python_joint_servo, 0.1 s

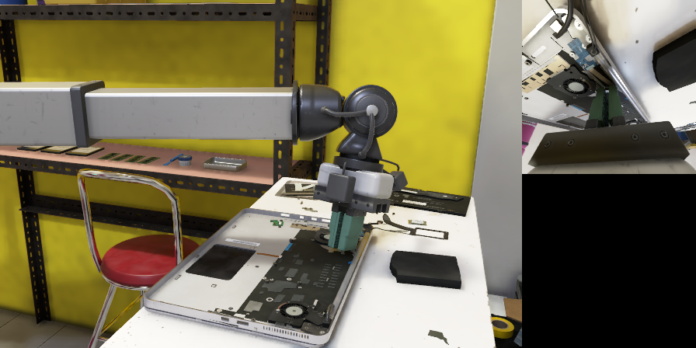R joints -64 91 271 274 -13 -100 -57, 435 937 27, 14 -23 -96, 87 50 0, 5. Camera 1028 590 324, -90 33 -28, 35 94 1
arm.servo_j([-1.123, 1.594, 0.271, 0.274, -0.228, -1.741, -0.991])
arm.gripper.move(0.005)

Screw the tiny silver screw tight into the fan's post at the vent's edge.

arm.servo_j([-1.109, 1.594, 0.278, 0.280, -0.118, -1.836, -0.460])
arm.gripper.move(0.006)
